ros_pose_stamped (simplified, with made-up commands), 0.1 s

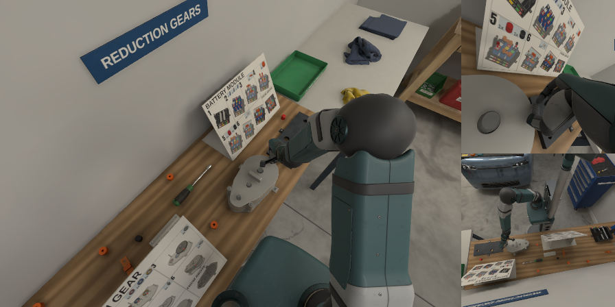R 449 354 74, 2 1 -100, 76 65 2, 3, tips 20 34 106, 18 58 108, 7 44 72. Base. Head 38 59. Camera -7 215 841, 40 32 -86, 62 -79 0
pose: {position: {x: 0.4494, y: 0.3536, z: 0.0745}, orientation: {x: 0.419, y: 0.908, z: 0.010, w: 0.004}}
gripper: {position: 0.0028}
thumb: {thumb_x: 0.0198, thumb_y: 0.0335, thumb_z: 0.1056}
index: {index_x: 0.0184, index_y: 0.0582, index_z: 0.1080}
middle: {middle_x: 0.0066, middle_y: 0.0444, middle_z: 0.0719}
base: {forward: 0.0000, left: 0.0000, turn_left: 0.000}
head: {pan: 0.667, tilt: 1.031}

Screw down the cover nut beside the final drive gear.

pose: {position: {x: 0.4500, y: 0.3530, z: 0.0747}, orientation: {x: 0.419, y: 0.908, z: 0.010, w: 0.004}}
gripper: {position: 0.0033}
thumb: {thumb_x: 0.0117, thumb_y: 0.0336, thumb_z: 0.1057}
index: {index_x: 0.0250, index_y: 0.0576, index_z: 0.1081}
middle: {middle_x: 0.0066, middle_y: 0.0443, middle_z: 0.0719}
